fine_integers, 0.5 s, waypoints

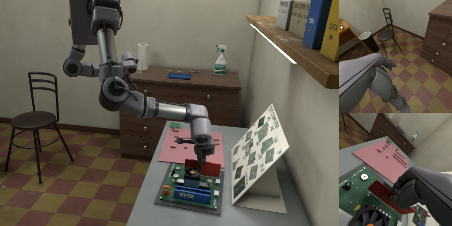R 380 -455 76, 11 -2 -99, 47 88 4, 6, tips 15 37 123, 21 58 125, 5 58 125, -12 43 56, -28 40 51. L 220 358 139, 39 3 -92, 69 -67 27, 96, tips 15 12 123, 26 -105 124, 5 -106 125, -16 -106 122, -40 -102 103. Base. Camera -68 -1407 713, 28 88 -38, 96 -29 4
38047,-45462,7597,7321,29409,131,598,1457,3660,12329,2138,5765,12511,500,5752,12464,-1180,4305,5554,-2772,4007,5122,21988,35823,13869,26933,12078,5565,9600,1503,1198,12309,2592,-10543,12444,500,-10619,12530,-1612,-10640,12166,-3973,-10204,10318,0,0,0

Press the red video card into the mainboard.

37324,-45550,6269,7413,29496,56,49,2056,7559,10130,1936,3644,11497,500,3740,11277,-1160,4230,5624,-2751,4015,5114,21894,35902,13900,26943,12080,5561,9600,1500,1195,12310,2592,-10540,12445,500,-10616,12531,-1612,-10641,12165,-3972,-10202,10318,1,6,0
